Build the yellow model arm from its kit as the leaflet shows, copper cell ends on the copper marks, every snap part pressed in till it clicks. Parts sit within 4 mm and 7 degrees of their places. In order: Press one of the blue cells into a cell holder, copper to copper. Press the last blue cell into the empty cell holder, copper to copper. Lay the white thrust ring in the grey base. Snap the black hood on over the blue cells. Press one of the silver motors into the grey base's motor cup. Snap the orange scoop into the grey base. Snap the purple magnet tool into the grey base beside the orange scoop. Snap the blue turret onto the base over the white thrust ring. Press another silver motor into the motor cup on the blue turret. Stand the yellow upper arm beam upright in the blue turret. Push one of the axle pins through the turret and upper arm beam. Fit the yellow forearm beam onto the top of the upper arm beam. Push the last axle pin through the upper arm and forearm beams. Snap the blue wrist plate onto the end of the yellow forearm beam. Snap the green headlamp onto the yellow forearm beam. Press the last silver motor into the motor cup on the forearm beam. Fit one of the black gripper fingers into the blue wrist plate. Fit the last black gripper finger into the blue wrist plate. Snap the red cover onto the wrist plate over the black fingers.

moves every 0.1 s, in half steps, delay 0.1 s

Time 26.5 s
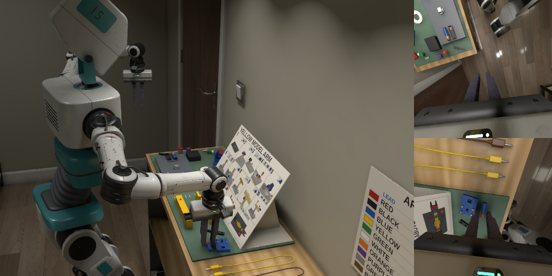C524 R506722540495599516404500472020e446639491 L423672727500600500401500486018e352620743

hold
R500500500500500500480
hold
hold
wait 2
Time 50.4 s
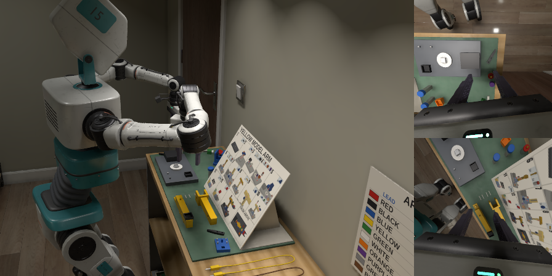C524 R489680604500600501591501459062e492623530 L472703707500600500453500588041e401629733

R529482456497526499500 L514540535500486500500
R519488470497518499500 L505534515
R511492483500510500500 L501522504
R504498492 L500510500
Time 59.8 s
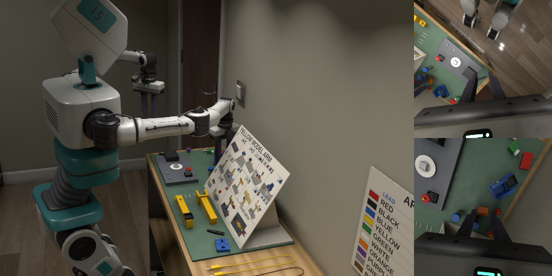C524 R522713667500600500584500554042e494638598 L441672688500600500409500541032e385613737

hold
R500510500
R497520499
R497530499500498500500
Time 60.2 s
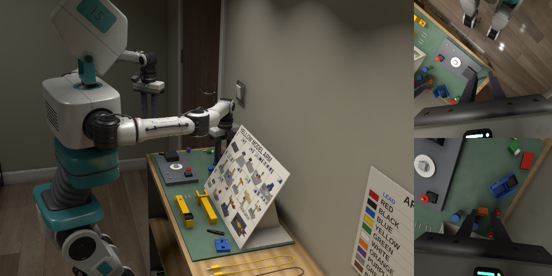C524 R522715667500600500584500554042e494639598 L441672688500600500409500541032e385613737

R500534500
R500530500
R500518500500500500478
R500508500
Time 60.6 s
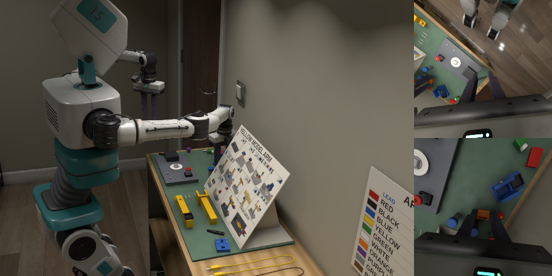C524 R522721667500600500583500555042e494642598 L441672688500600500409500541032e385613737

hold
hold
R500496500
R500478500500496500500
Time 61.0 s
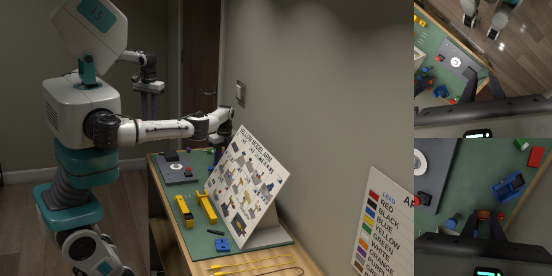C524 R522721667500600500583500555031e494642598 L441672688500600500409500541032e385613737

R495456498500490500500
R477434489500474500500
R457424479500458500500
R440430472500452500500e518452449
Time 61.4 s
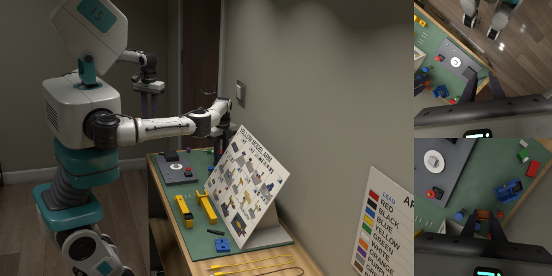C524 R518710666501600500574499567031e495638595 L441672688500600500409500541032e385613737

R427442466499452503500e515462452
R419456460497450503500e512472454
R414468460499450503500e510484461
R410480459499452503500e507490466
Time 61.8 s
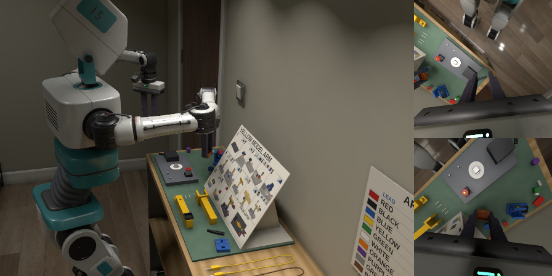C524 R500698657501600501540499591031e500628581 L441672688500600500409500541032e385613737

R409492457499452503500
R408506455496450501500
R411516457496450501500
R415532462499452503500
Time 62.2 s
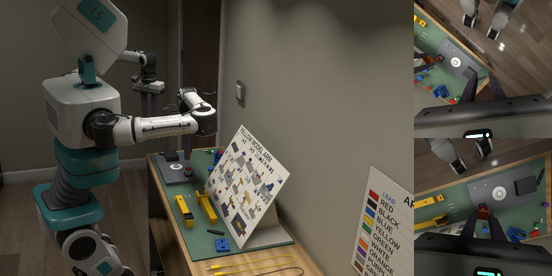C524 R480698648501600500504500600031e501628576 L441672688500600500409500541032e385613737

R422546465499454503500
R444552473499460503500
R464552483499468503500
R483540493500482500500
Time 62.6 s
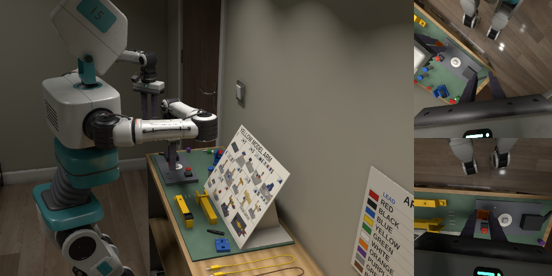C524 R467709642500600500474500596031e501634575 L441672688500600500409500541032e385613737

R495528498500494500500
R500514500
hold
hold
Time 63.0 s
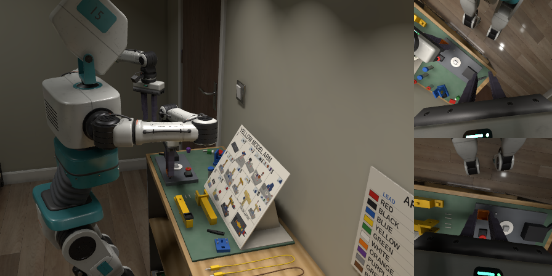C524 R467712642500600500471500596031e501636576 L441672688500600500409500541032e385613737

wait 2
R500502500
R501506502
R501508502
R501510502
R500512500
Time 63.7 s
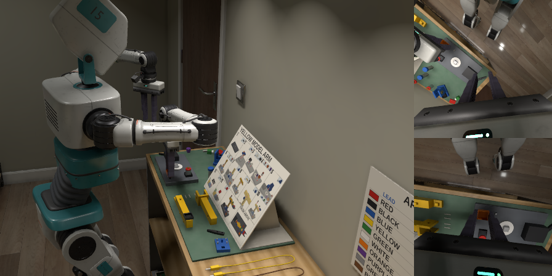C524 R467714642500600500471500596031e501637576 L441672688500600500409500541032e385613737

R500512500
R500512500
R500514500
R500514500
